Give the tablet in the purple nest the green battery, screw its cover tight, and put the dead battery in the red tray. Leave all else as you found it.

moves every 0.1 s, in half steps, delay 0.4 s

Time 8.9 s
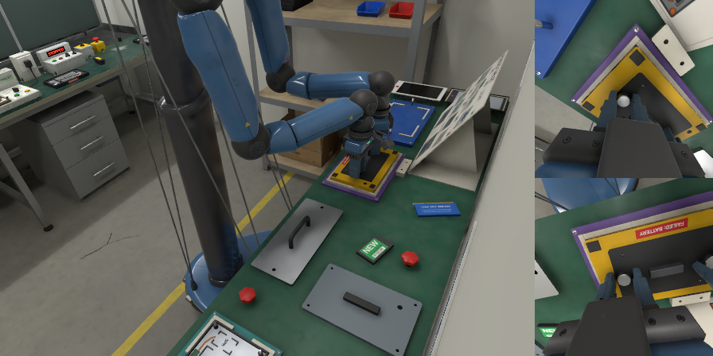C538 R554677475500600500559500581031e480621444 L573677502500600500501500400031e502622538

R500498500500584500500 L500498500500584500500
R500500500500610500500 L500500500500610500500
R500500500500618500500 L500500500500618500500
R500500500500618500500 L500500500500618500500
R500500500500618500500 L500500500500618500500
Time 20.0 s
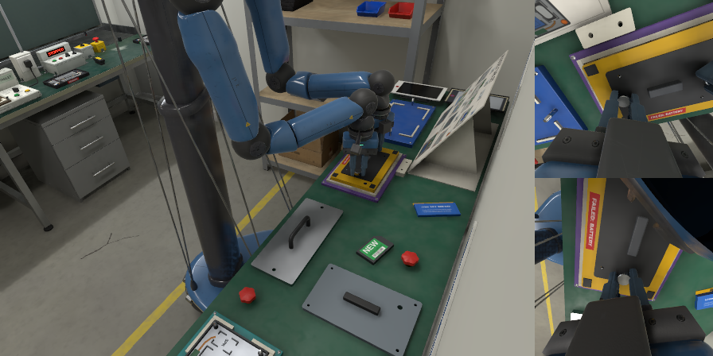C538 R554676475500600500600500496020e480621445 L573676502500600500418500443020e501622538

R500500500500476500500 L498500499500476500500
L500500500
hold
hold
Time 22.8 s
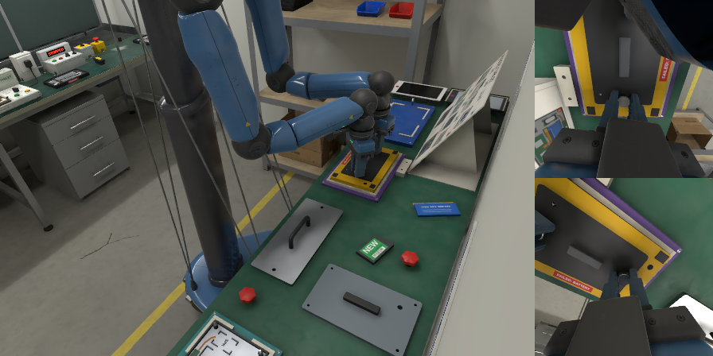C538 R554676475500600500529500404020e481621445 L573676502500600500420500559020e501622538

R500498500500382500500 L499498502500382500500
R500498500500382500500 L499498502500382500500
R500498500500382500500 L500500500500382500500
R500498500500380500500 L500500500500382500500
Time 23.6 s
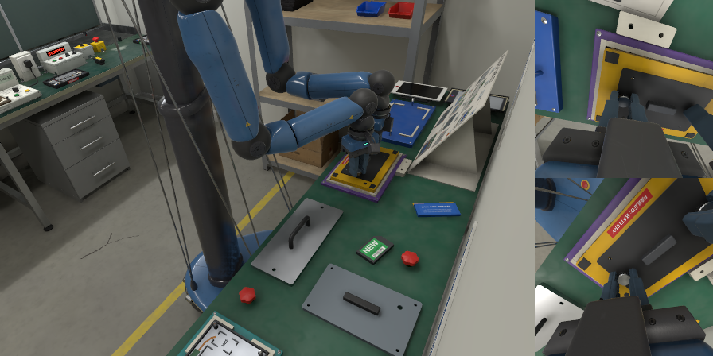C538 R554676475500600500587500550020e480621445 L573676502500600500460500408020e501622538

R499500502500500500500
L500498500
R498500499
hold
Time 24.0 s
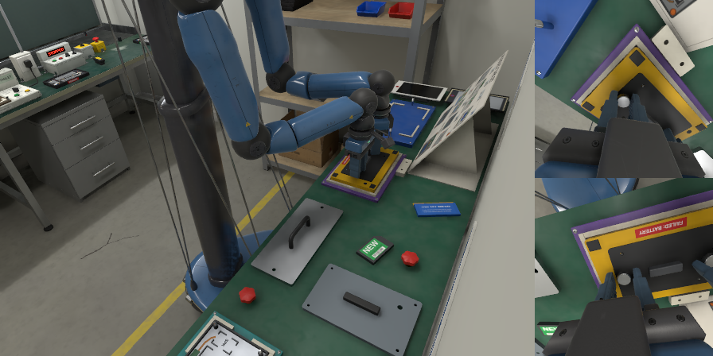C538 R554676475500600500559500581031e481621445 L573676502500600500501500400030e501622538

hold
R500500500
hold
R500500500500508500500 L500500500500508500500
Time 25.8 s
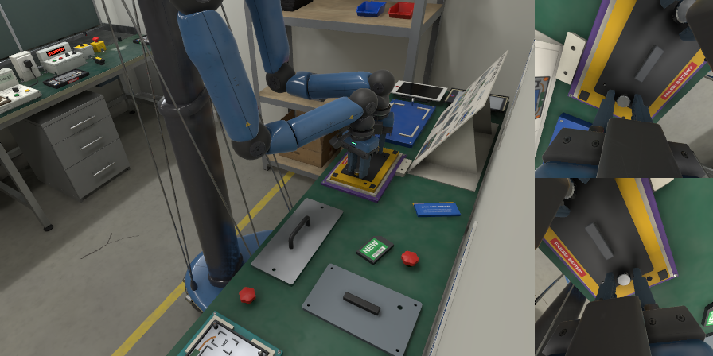C538 R554676475500600500554500416031e480621445 L573676502500600500406500535031e501622538

L500498500
R498500499500500500500
hold
hold
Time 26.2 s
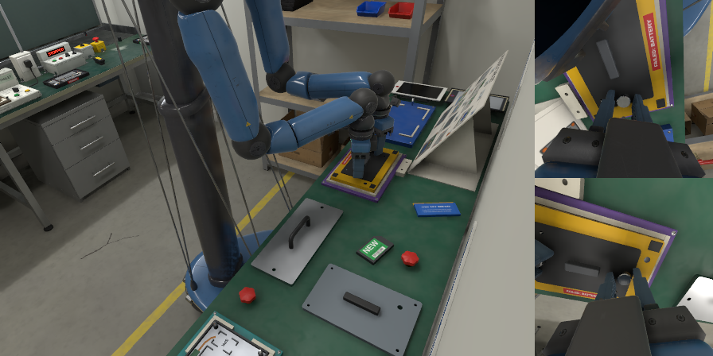C538 R554676475500600500483500401031e481621445 L573676502500600500454500589031e501622538

hold
R500500500500492500500 L500500500500492500500
R500500500500450500500 L500500500500450500500
R500500500500406500500 L500500500500406500500
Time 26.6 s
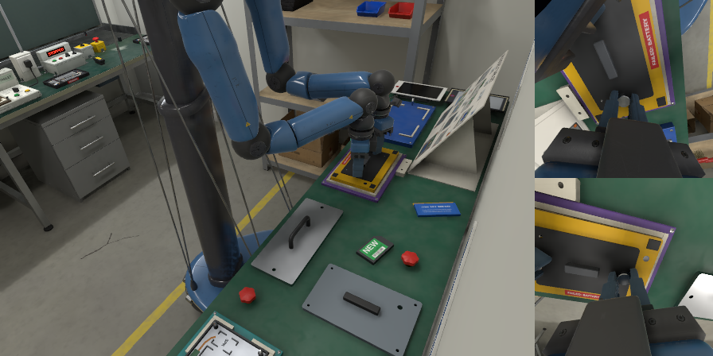C538 R554676475500600500482500402021e480621445 L573676502500600500456500590020e501622538

R500500500500386500500 L500500500500386500500
R500500500500382500500 L500500500500382500500
R500500500500382500500 L500500500501382498500
R500500500500382500500 L500500500501382498500
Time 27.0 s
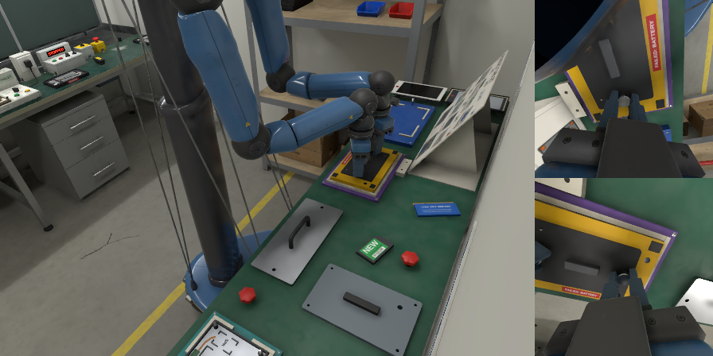C538 R554676475500600500498500400020e480621445 L573676502500600500442500581020e501622538

R499500502500382500500 L500500500500382500500
R499500502500382500500 L500500500498382499500
R499500502500382500500 L500500500500382500500
R499500502500382500500 L500500500500382500500
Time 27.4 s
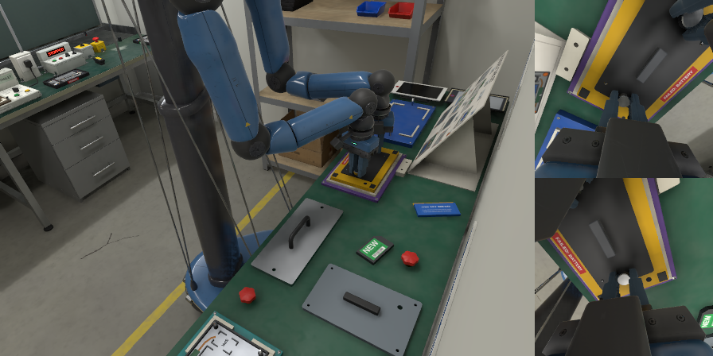C538 R554676475500600500576500435020e480621444 L573676502500600500400500507020e501622538

R499500502500382500500 L500500500500382500500
R499500502500390500511 L500500500500390500511
R500500500500430500500 L500500500500432500500
L500500500500476500500
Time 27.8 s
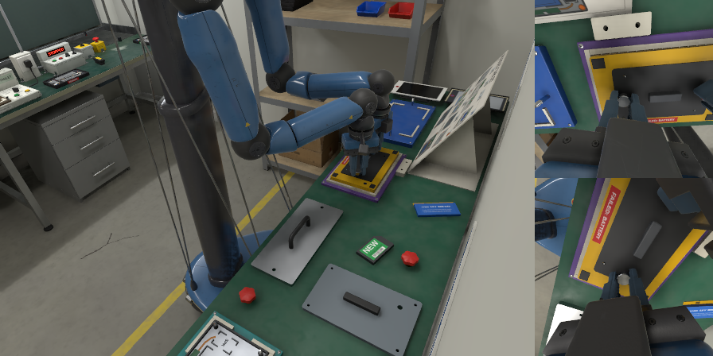C538 R554676475500600500598500518020e480621444 L573676502500600500432500427020e501622538

hold
R498500499500500500500
hold
R500498500500508500500 L500500500500508500500
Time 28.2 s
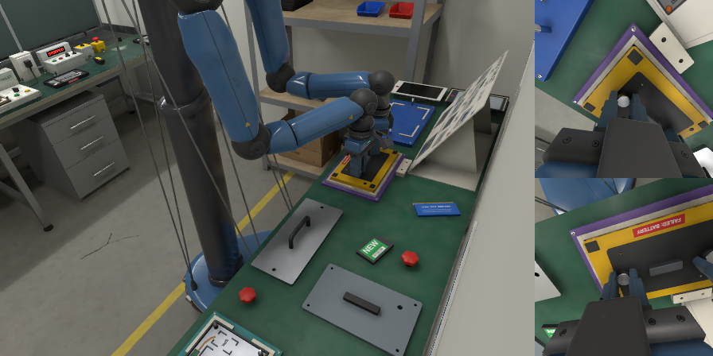C538 R554676475500600500560500580020e480621444 L573676502500600500499500400030e501622538

R502498501500550500500 L500500500500550500500
R501500503500594500500 L500500500500594500500
R499500502500614500500 L500498500500614500500
R498500499500618500500 L498498499500618500500
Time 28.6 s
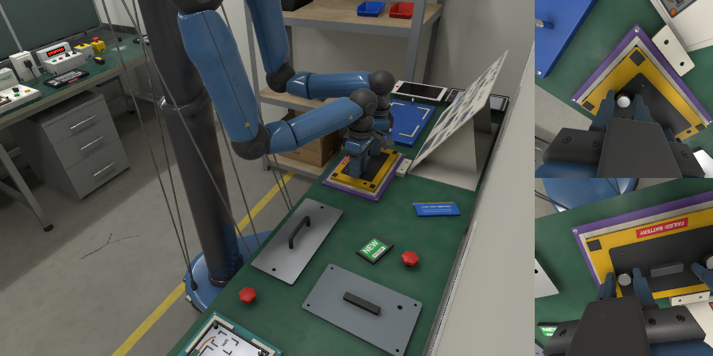C538 R554676475500600500559500581031e480621444 L573676502500600500501500400031e501622538

R498500499500618500500 L498500499500618500500
R500498500500618500500 L500500500500618500500
R500498500500618500500 L500500500500618500500
R500500500500618500500 L500500500500618500500
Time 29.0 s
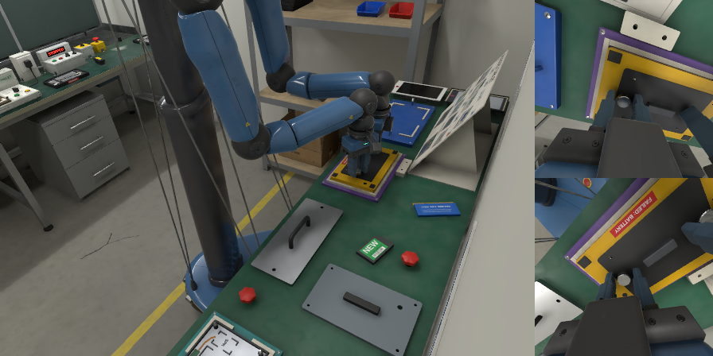C538 R554676475500600500594500534031e480621445 L573676502500600500445500417031e501622538

R500500500500620500500 L500500500500618500500
R500500500500618500500 L500500500500618500500
R500500500500618500500 L500498500500618500500
R500500500500610500479 L500498500500610500479
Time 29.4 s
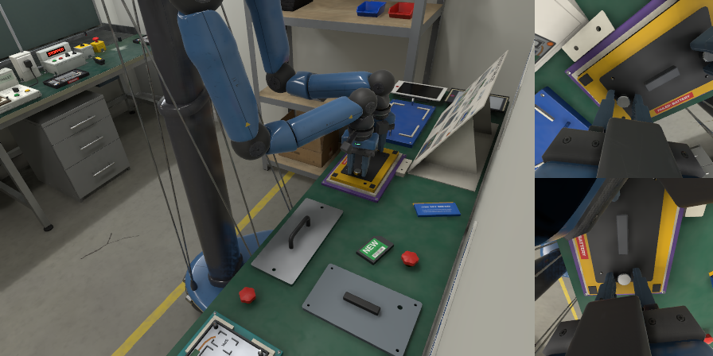C538 R554676475500600500586500448031e480621444 L573676502500600500400500491031e501622538

R500498500500568500500 L500500500500568500500
R500498500500524500500 L499500502500524500500
hold
R500500500
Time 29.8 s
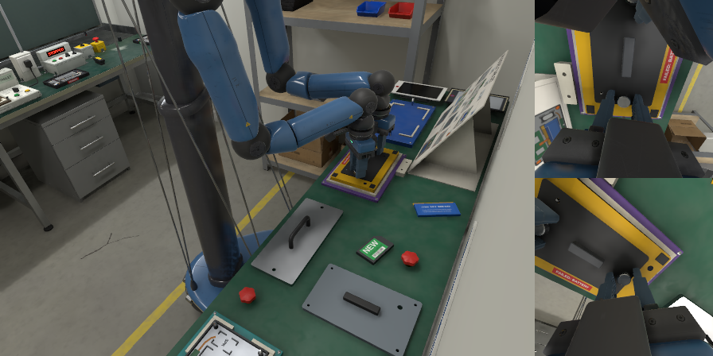C538 R554676475500600500512500401031e481621445 L573676502500600500431500572031e501622538

hold
R500500500500492500500 L500500500500492500500
R500500500500450500500 L500498500500450500500
R500500500502406501500 L500498500498406499500
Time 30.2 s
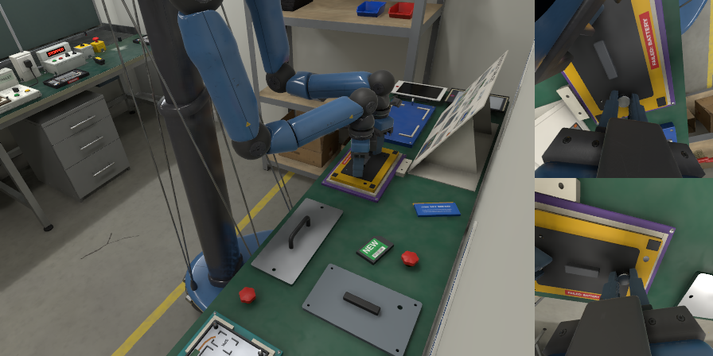C538 R554676475500600500482499402020e481621445 L573676502500600500456500590020e501622538

R500500500502386501500 L500498500500386500500
R500500500500382500500 L500498500500382500500
R500500500500382500500 L500498500500382500500
R500500500500382500500 L500498500500382500500
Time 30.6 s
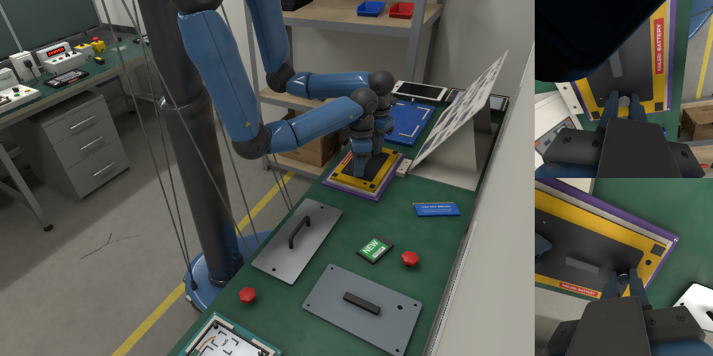C538 R554676475500600500508500400020e481621445 L573676502500600500434500575020e501622538

R500500500500382500500 L500498500500382500500
R500500500500382500500 L500498500500382500500
R500500500500382500500 L500498500500382500500
R500498500500380500500 L498498499500382500500
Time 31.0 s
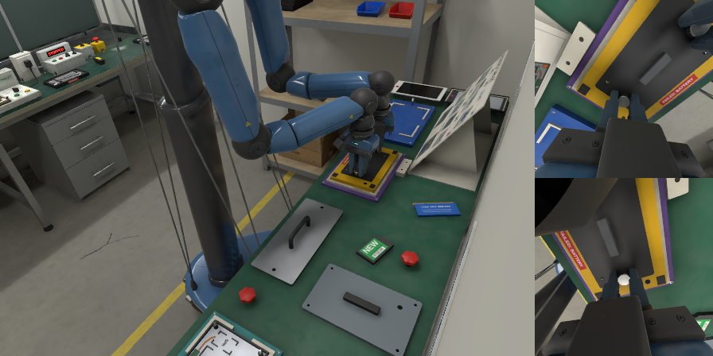C538 R554676475500600500582500443020e481621445 L573676502500600500400500496020e501622538

R500498500500382500500 L498498499500382500500
R498496499500390500500 L500498500500390500500
R498496499500432500500 L500496500500430500500
R500496500500476500500
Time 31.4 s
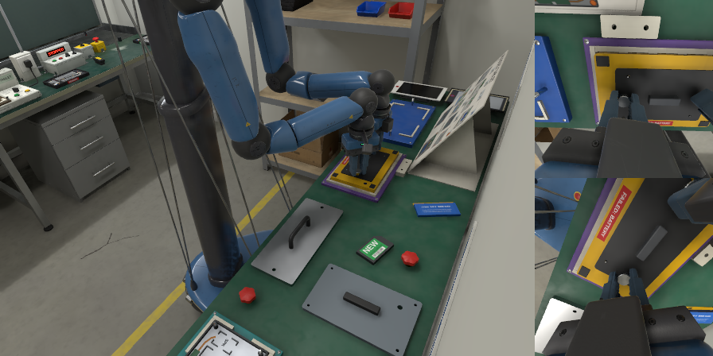C538 R554676475500600500596500529020e481621445 L573676502500600500441500420020e501622538

R500496500 L500494500
R500492500 L500492500500500500500
R500490500 L500490500
R499490502 L500490500
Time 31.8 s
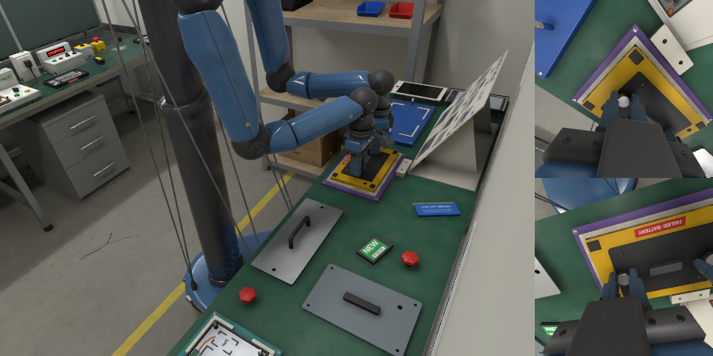C538 R554676475500600500559500580020e480621444 L573676502500600500501500400020e501622538

hold
R500496500
hold
hold
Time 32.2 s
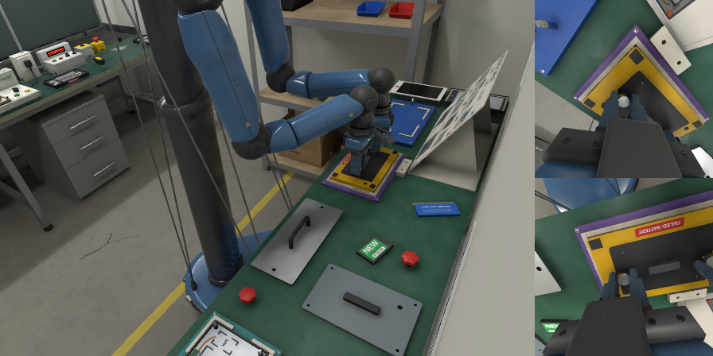C538 R554674475500600500559500581020e481621445 L573674502500600500501500400020e501622538

R504486500500514500500 L506484506500506500500
R512474502500532500500 L518470512500516500500
R524480506500558500500 L541478525500534500500
R535494507500584500500 L561494538500552500500
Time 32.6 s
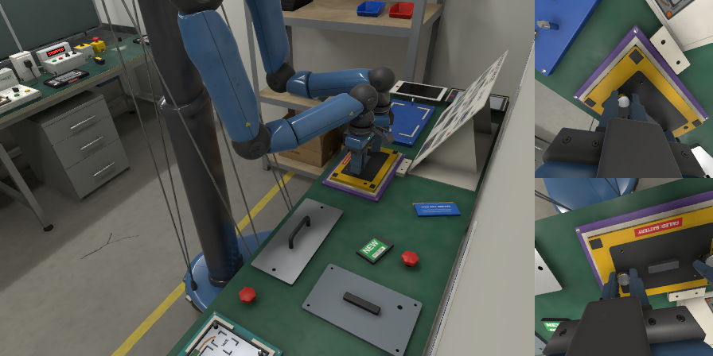C538 R554673475500600500559500581020e481621445 L573673502500600500501500400020e502622538

R539500508500596500500 L572500544500558500500
R541500509500598500500 L568500542501554498500
R539498508500598500500 L553498533501542498500
R539498508500598500500 L533498523500530500500
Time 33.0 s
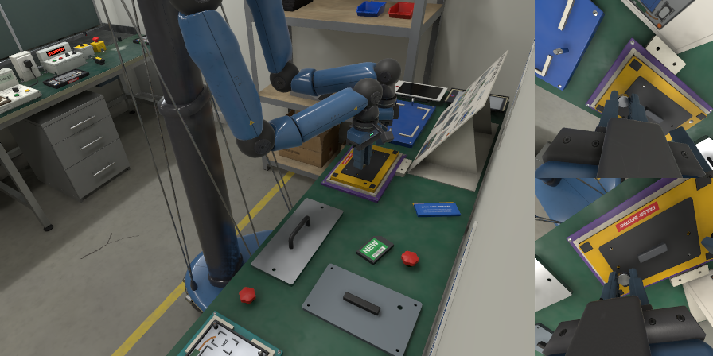C538 R558670476500600500582500557020e484621446 L579669506500600500482500402020e505622537

R537498507501600498500 L515498510
R537498507501600498500 L504498502501504498500
R539500508500598500500
R539498508500598500500
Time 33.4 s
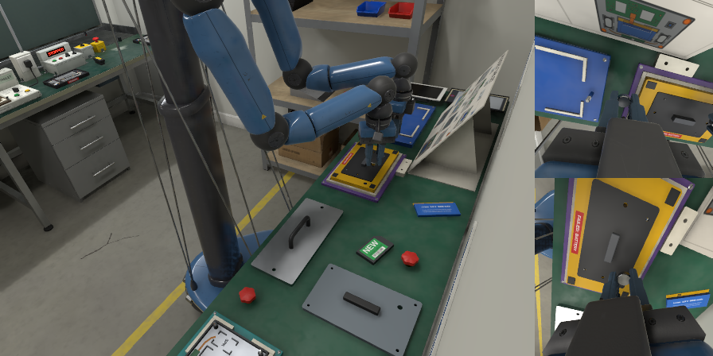C538 R567670477500600500599500486020e492618449 L592670515500600500448500415020e515620536

R538498509500600500500
R540500510500600500500
R539500508500600500500
R539500508501598498500
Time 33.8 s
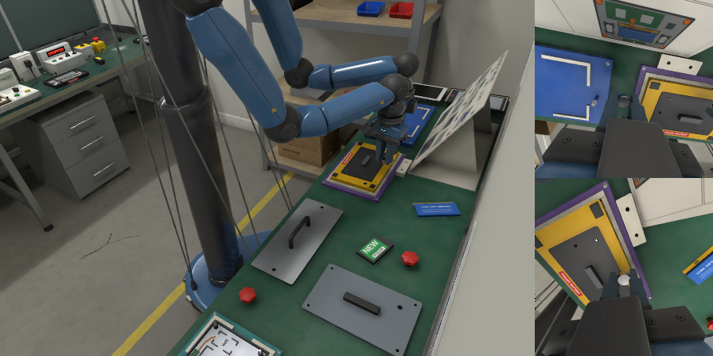C538 R576670479500600500562500422020e500615451 L593669515500600500444500417020e516619536

R535504507501592498500
R531512506500580500500
R519526503500550500500
R508532502500522500500
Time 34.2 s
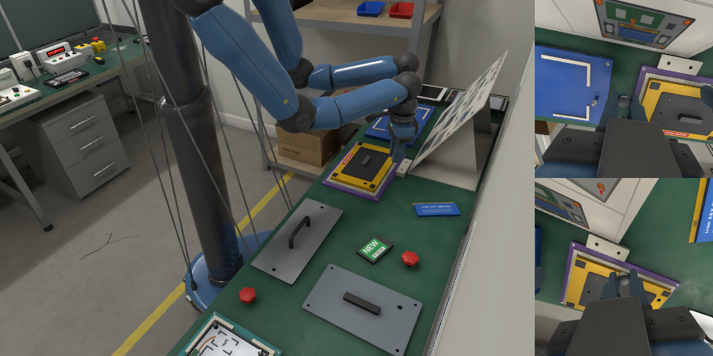C538 R584670481499600500491500400020e508610454 L593670515500600500445500417020e516619536

R500522500
hold
hold
hold
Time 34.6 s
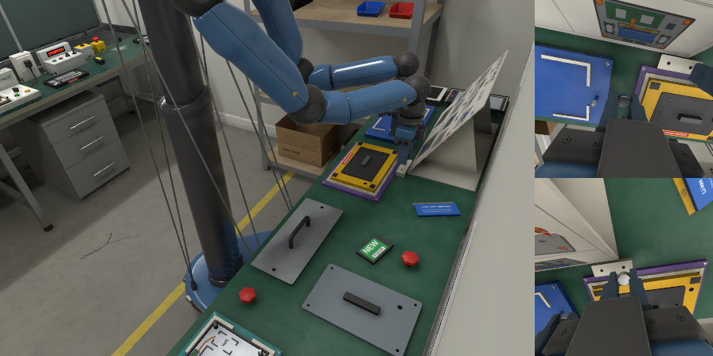C538 R590674482499600500446500416020e515606456 L593670515500600500445500417020e516619536

R500500500
R502504501
R503508499
R501510498
R500510500
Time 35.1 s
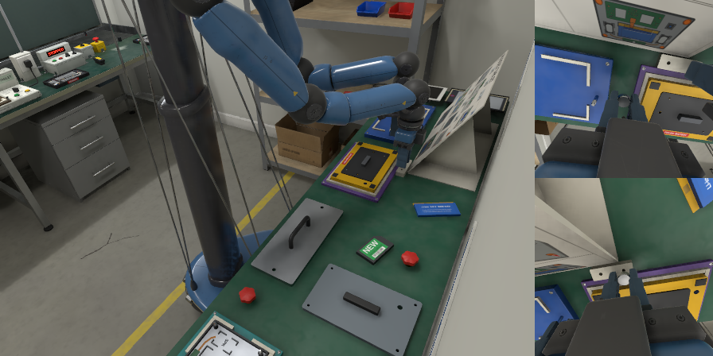C538 R590676482500600500445500417020e516606456 L593669515500600500445500417020e516619536

R500510500
R500510500
R498510499
R500508500501500498512
